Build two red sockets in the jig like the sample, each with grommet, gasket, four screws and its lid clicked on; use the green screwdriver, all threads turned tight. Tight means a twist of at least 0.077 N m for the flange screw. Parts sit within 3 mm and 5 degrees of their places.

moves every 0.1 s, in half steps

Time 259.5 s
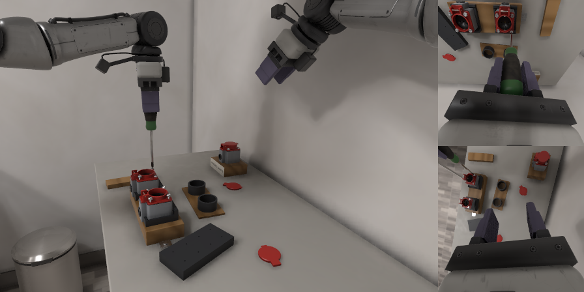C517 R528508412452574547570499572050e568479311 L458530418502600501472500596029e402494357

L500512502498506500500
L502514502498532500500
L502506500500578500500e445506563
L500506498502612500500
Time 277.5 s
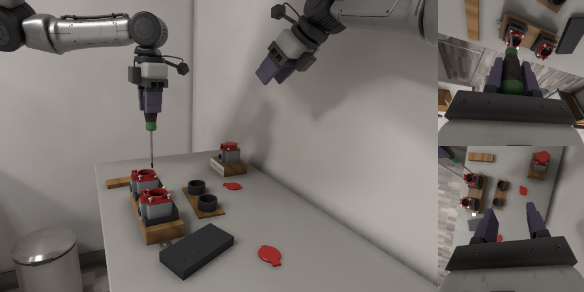C517 R528508412452574547570500572050e568479311 L458531418498600498566500425029e377484421

L502500498502378500500
L502500498500376500500
L502500498500376500500
L500500500500376500500e513524411
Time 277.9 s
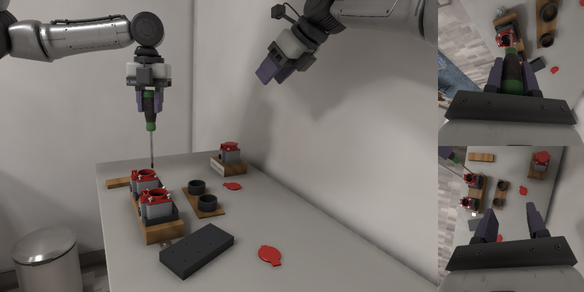C517 R528508412452574547570500572050e568479311 L458531417500600497600500505029e378490404

L502500500502376500500
L502500502500378500500
L502500500500378500500e539518399
L502500502502376500500e554512389
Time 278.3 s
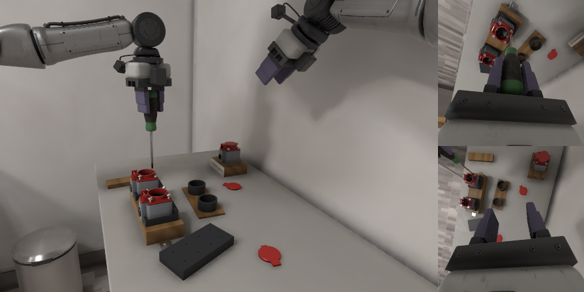C517 R528508412452574547570500572050e568479311 L458531418502600498559500581029e384495384

L502500502502376500500
L502500500500376500500
L502500500500382500500
L502498500500422502500e555494439
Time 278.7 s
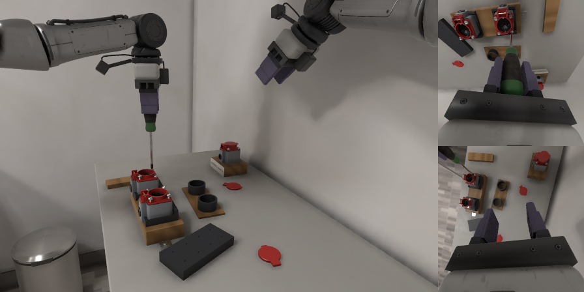C517 R528508412452574547570500572050e568479311 L458531417503600500477501597029e399495360

hold
L501498506502496500500
hold
hold
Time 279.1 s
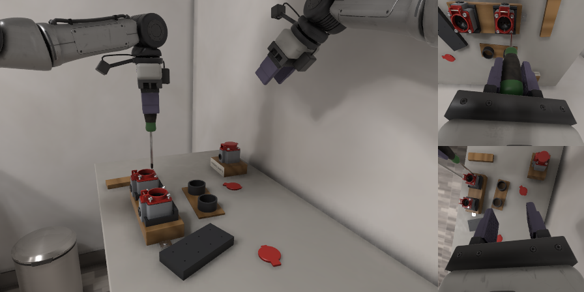C517 R528508412452574547570499572050e568479311 L458531418502600501472500596029e402494358

hold
hold
L502498500
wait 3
L500508500500502500500
L500516502500514500500
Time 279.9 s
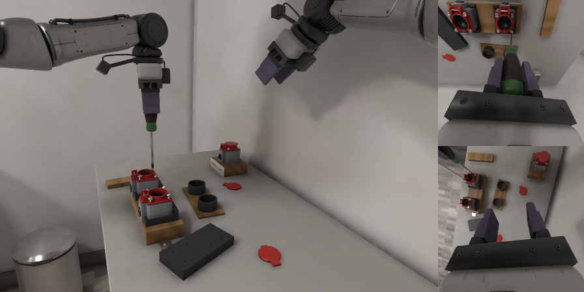C517 R528508412452574547570499572050e568479311 L458532418502600501472500596029e402494358

L500514500500556500500
L500504500500598500500e433508579
L500504500502618500500
L500504500502624498500e429498604
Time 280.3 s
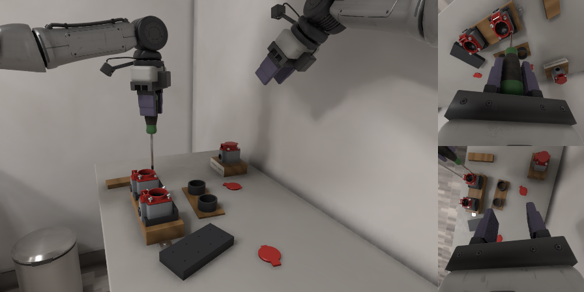C517 R528508412452574547570499572050e568479311 L458533418502600499530500595029e391496371

L500504500502624498500
L498504500502624498500e447486607
L500504500502626500500
L500504500502626500500
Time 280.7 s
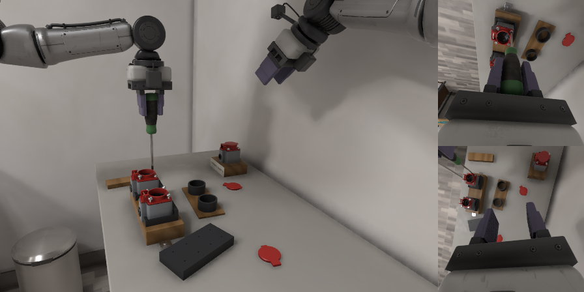C517 R528508412452574547570499572050e568479311 L458533417501600497593500536029e381493393

L498504502502624498500
L498504502502624498500e480470594
L500504502502626498500
L500504502502624498500
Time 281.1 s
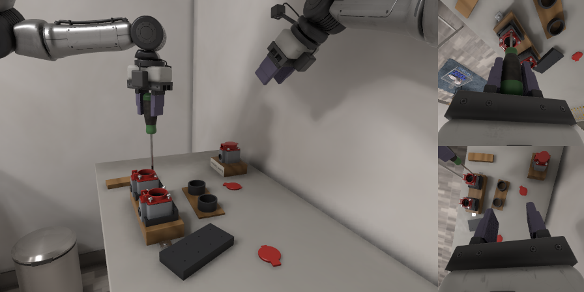C517 R528508412452574547570499572050e568479311 L458533418498600497587500450029e377488412

L500504502502624498500
L500504502502624498500
L502504502502626498500
L502504502502626498500e513464573
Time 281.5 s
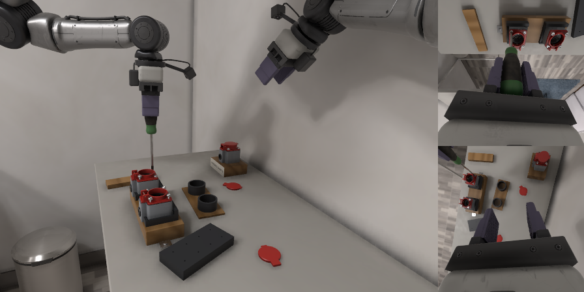C517 R528508412452574547570499572050e568479311 L458533418497600499516499401029e378481428

L502504502502626498500
L502504502500626498500
L502504500500626498500
L502504500502620498500
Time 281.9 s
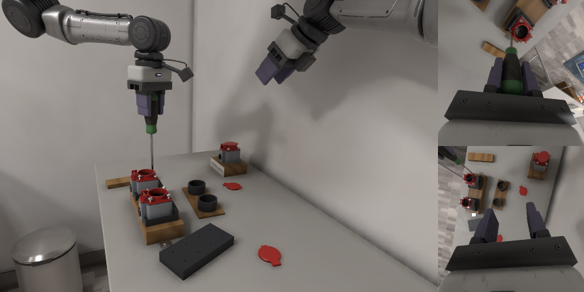C517 R528508412452574547570499572050e568479311 L458533418497600501433499426029e382474441

L502504498502592498500
L502504500500564500500
L502504500500548500500
L502504500500544500500
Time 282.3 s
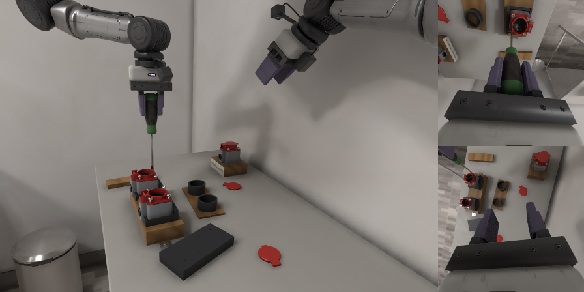C517 R528508412452574547570499572050e568479311 L458533418498600502405499469029e385469448

L500504498502544498500
L500504498500540498500
L500504500500528500500
hold
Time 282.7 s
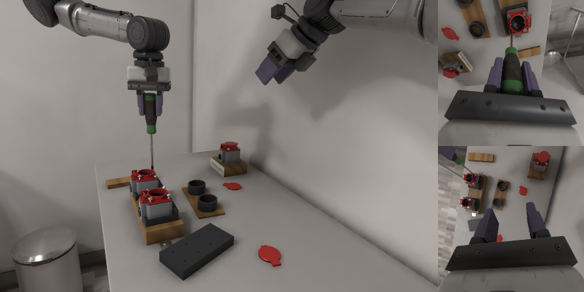C517 R528508412452574547570499572050e568479311 L458533418499600502400499494029e387467451

hold
hold
L500496498500496500500
L500490498500488500500
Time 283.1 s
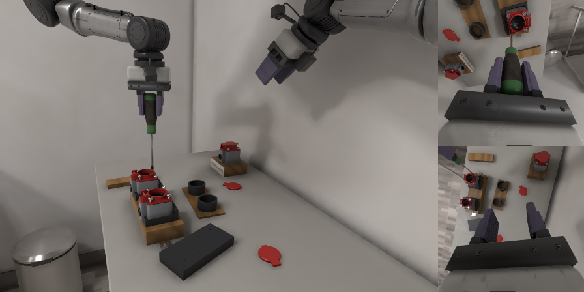C517 R528508412452574547570499572050e568479311 L458533418499600502400499494029e387467451

L500490500500476500500
L500494502500464500500
L500496500500452500500e489512483
L500494498500440500500
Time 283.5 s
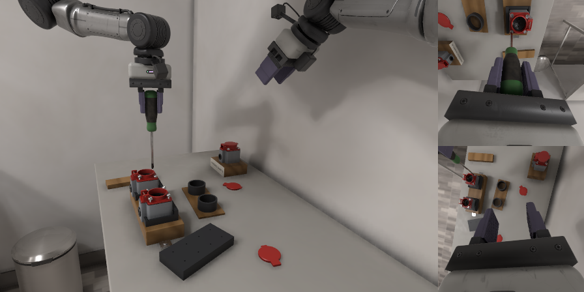C517 R528508412452574547570500572050e568479311 L458531418499600502405499469029e385469449

L500488498500416500500
L500482498500394500500
L497486496502384500500
L497496494502386500500
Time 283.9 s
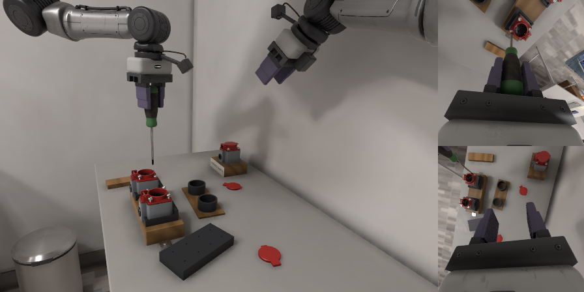C517 R528508412452574547570500572050e568479311 L458528418498600501447500415029e381475440

L495502491500388500500
L496500486500388500500e483532440
L493500483500388500500e484530436
L493500481500386500500e483532430
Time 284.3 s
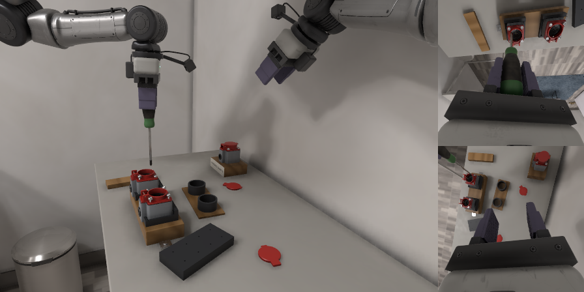C517 R528508412452574547570500572050e568479311 L457528415498600499526500403029e377481427

L492500477500386500500e484530422
L492500475500388500500
L492500477500388500500
L492500477500388500500
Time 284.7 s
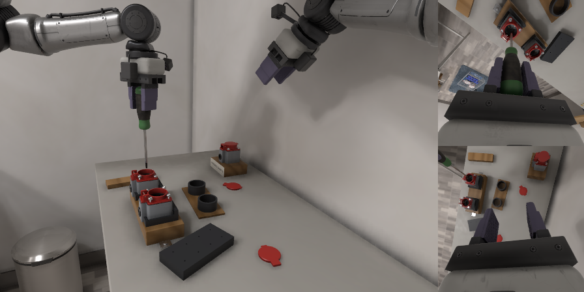C517 R528508412452574547570500572050e568479311 L455529411499600497588499453029e374487409

L494500477502388500500
L495500479500388502500e503516400
L495500483500388500500e509512401
L496500486500388500500e515510397
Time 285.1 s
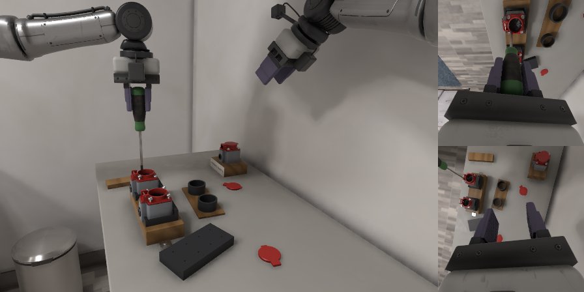C517 R528508412452574547570500572050e568479311 L454528406501600497595500532029e374491388

L496500488500386500500e524506393
L499500494500386500500e534502394
L502502498502388500500
L502504500502388502500e555496397
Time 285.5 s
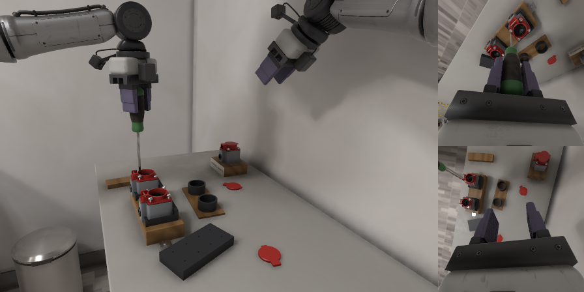C517 R528508412452574547570499572050e568479311 L453529405503600499540500591029e381492365

L502504500500388502500
L500504502500396500500e567486411
L500502500500434500500
L500500500502474500500
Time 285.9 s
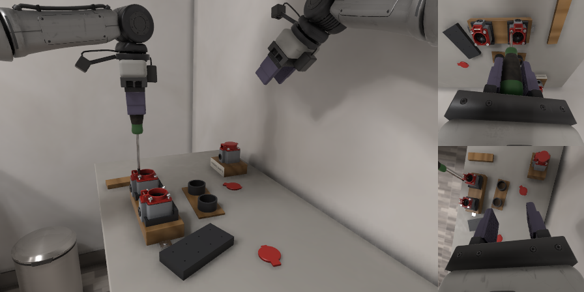C517 R528508412452574547570500572050e568479311 L453530405502600500473500596029e393489348

hold
hold
L502510500500506500500
L500518500500518498500e502500498
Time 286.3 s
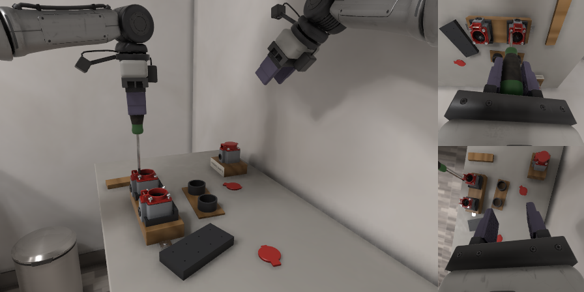C517 R528508412452574547570499572050e568479311 L453530405502600501471499596029e394489348

L500514500500556498500e479504523
L502508500500596500500e447512567
L500508500500620500500e428514602
L500508500498626498500e428512614
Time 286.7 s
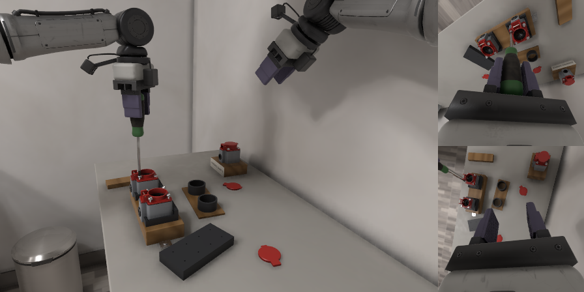C517 R528508412452574547570499572050e568479311 L454531405502600499530500595029e385491359

L500508498500626498500e433504630
L500508498500626498500e445496632
L498508498500626498500e460490621
L498508498500626498500e472488609
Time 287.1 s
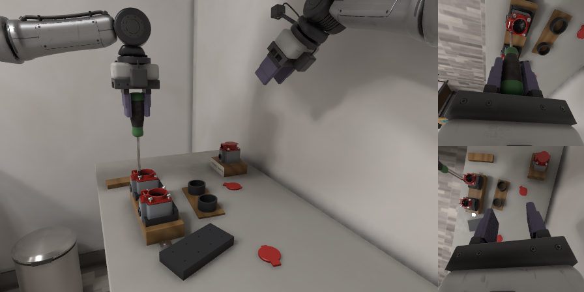C517 R528508413452574547570499572050e568479311 L453531405501600497589500546029e374491385

L498508500500626500500e483484604
L498508500500626500500e491482600
L498508500500626500500e496480596
L498508500502626500500e502478591
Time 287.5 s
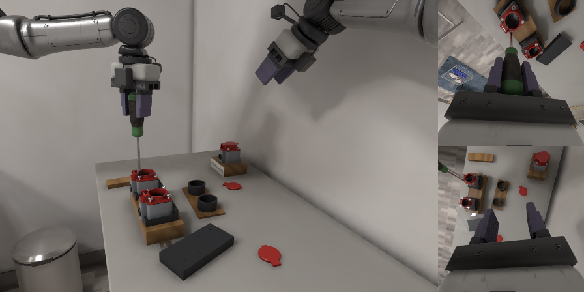C517 R528508412452574547570499572050e568479311 L453531405498600497591500459029e372488405

L498508500502624500500e507476586
L500508502500624500500
L500508502500626500500
L500508502500626498500
